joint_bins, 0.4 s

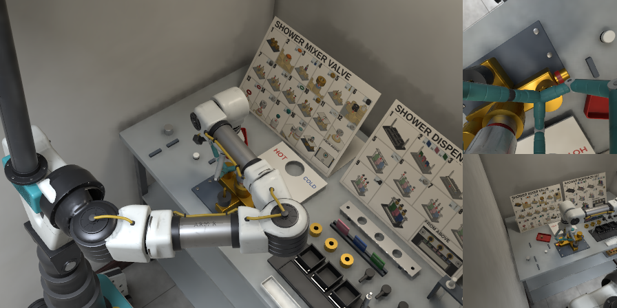R joints 103 46 -95 128 95 -88 55, 486 -126 58, 0 0 -100, 90 45 0, 0, tips 0 -4 166, 4 2 166, -4 2 166. Torso joints 287. Camera -202 -833 1417, 43 44 -79, 75 -66 4

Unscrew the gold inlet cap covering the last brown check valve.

128 128 128 128 128 128 128 40 128 128 128 128 128 128 127 129 128 128
